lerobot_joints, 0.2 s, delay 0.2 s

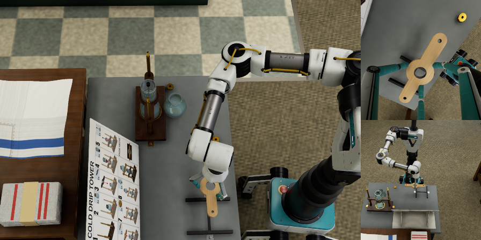R joints 83 12 -87 91 -101 91 71, 457 106 112, 0 1 -100, -99 -14 0, 69, tips 0 -43 198, 34 20 199, -34 21 199. Torso joints 306. Camera 561 590 1614, 2 -44 -90, -99 -10 3
{"j1.pos": 83.3, "j2.pos": 11.9, "j3.pos": -87.0, "j4.pos": 91.0, "j5.pos": -100.6, "j6.pos": 90.7, "j7.pos": 70.8, "grip.pos": 39, "thumb_x.pos": 0.0, "thumb_y.pos": -42.8, "thumb_z.pos": 198.5, "index_x.pos": 34.0, "index_y.pos": 19.7, "index_z.pos": 198.8, "middle_x.pos": -34.4, "middle_y.pos": 20.6, "middle_z.pos": 198.8, "t1.pos": 306.2}

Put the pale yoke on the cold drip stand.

{"j1.pos": 89.2, "j2.pos": 21.7, "j3.pos": -82.5, "j4.pos": 90.3, "j5.pos": -94.6, "j6.pos": 95.7, "j7.pos": 60.0, "grip.pos": 31, "thumb_x.pos": 0.0, "thumb_y.pos": -16.6, "thumb_z.pos": 193.6, "index_x.pos": 6.8, "index_y.pos": -1.4, "index_z.pos": 190.0, "middle_x.pos": -7.4, "middle_y.pos": -3.3, "middle_z.pos": 189.8, "t1.pos": 306.2}
